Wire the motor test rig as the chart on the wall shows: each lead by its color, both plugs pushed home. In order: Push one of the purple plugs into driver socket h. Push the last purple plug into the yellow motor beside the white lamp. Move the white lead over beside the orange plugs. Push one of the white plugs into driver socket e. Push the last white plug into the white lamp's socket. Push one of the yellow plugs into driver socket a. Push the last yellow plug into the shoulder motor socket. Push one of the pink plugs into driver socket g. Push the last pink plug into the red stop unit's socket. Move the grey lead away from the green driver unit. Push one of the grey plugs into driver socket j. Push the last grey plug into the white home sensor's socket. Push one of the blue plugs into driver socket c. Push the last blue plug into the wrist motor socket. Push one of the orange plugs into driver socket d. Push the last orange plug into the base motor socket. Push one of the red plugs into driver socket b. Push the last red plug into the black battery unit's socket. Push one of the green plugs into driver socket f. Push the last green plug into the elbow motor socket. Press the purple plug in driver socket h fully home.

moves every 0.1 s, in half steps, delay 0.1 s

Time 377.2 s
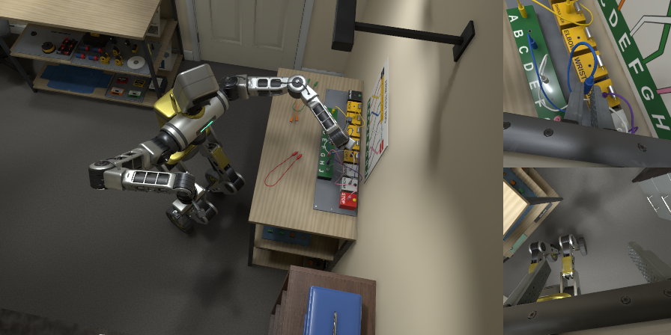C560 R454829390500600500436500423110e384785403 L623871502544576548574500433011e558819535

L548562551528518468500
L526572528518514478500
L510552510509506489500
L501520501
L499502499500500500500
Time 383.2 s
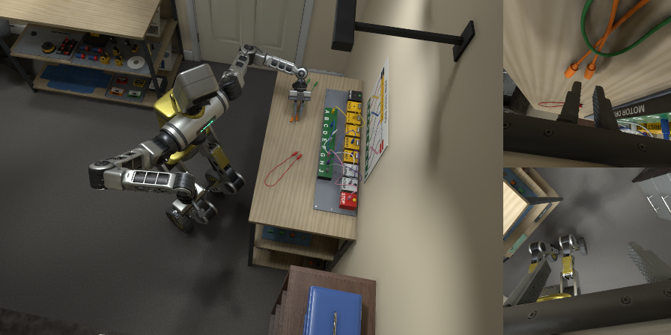C560 R454829390500600500436500423110e384785403 L570901557497577436600500496018e503848610

L501532501
L501516501
hold
hold
L500500500500498500482
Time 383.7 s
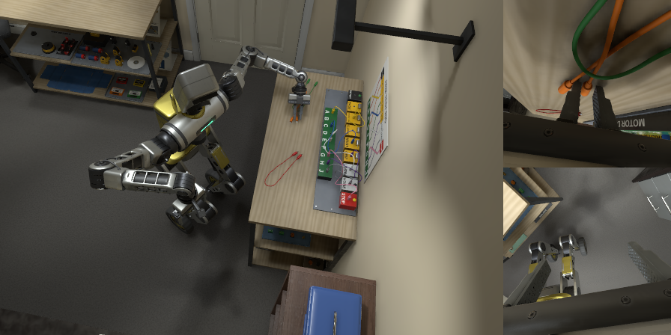C560 R454829390500600500436500423110e384785403 L570908557497577436600500496018e504849610

hold
hold
hold
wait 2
L501466499511508498500
L504436496524516497500e521468502
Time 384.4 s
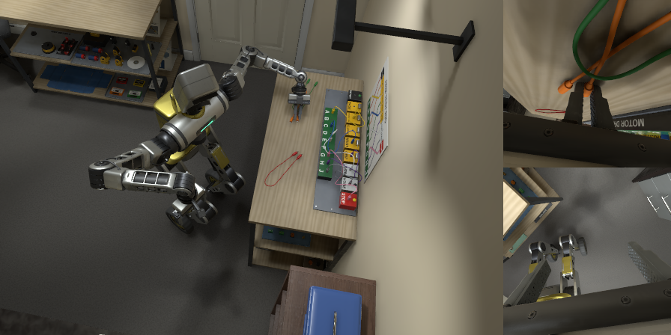C560 R454829390500600500436500423110e384785403 L570907557497577436600501496011e504849610

L507428490537524496500e540462496
L513438488543528493500e554462488
L520446484544530492500e562464481
L526452481544528489500
L535456476543528485500
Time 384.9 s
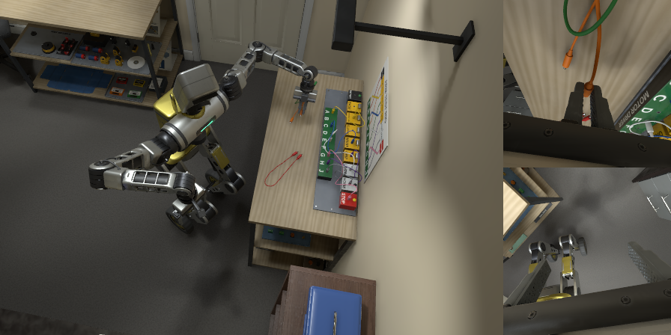C560 R454829390500600500436500423110e384785403 L573891554491593465597500475011e514840608

L539464472542530483500
L544470468540528482500
L546474468540528479500
L548478466539528477500
L549482465538528476500
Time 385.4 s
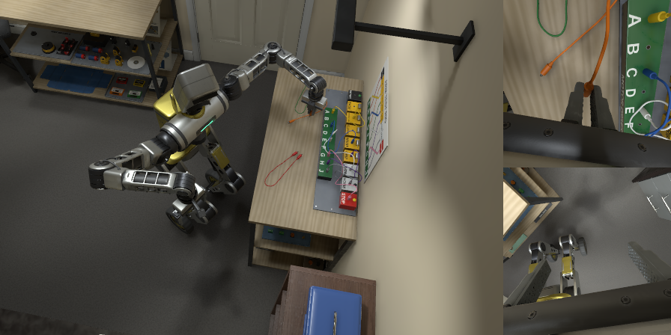C560 R454829390500600500436500423110e384785403 L585881546505600508586500448011e533831597

L551486466535530473500
L551490466535530470500
L551496464534530469500
L552500462531528466500
L551510466528528466500
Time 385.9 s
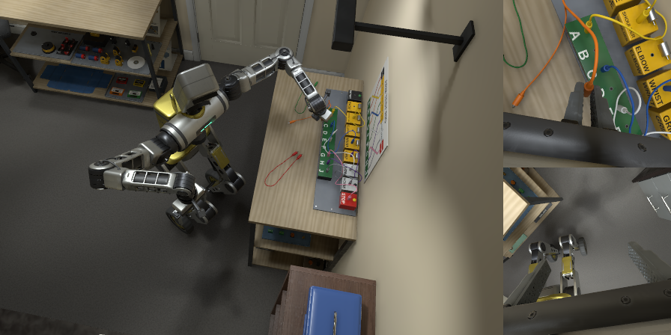C560 R454829390500600500436500423110e384785403 L597879538532589532571500429011e545826583

L546522471527528464500
L536540477524526467500
L523550484518524472500e511512479
L512536492509514483500e506504489
hold
